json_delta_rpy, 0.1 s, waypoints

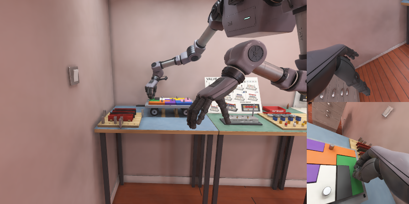R 381 -574 106, 3 6 -100, 69 72 7, 8, tips 15 35 125, 22 60 126, 5 57 125, -12 43 56, -28 40 51. L 340 301 222, -1 9 -100, -100 4 2, 96, tips 15 12 123, 26 -105 124, 5 -106 125, -16 -106 122, -40 -102 103. Base. Camera 590 784 415, -15 -96 -24, -99 16 0

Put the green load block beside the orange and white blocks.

{"right": {"position": {"x": -0.4, "y": 0.1, "z": 0.0}, "rotation": {"roll": 0.1, "pitch": 0.0, "yaw": 0.0}, "grip": 0.10, "thumb": {"thumb_x": 0.0, "thumb_y": -0.9, "thumb_z": 0.0}, "index": {"index_x": 0.0, "index_y": 0.5, "index_z": -0.5}, "middle": {"middle_x": 0.0, "middle_y": 1.5, "middle_z": 0.0}, "ring": {"ring_x": 0.1, "ring_y": 0.1, "ring_z": 0.0}, "little": {"little_x": 0.2, "little_y": 0.1, "little_z": -0.1}}, "left": {"position": {"x": 0.7, "y": -0.1, "z": -0.5}}, "base": {"forward": -0.5, "left": 0.3, "turn_left": 0.0}}
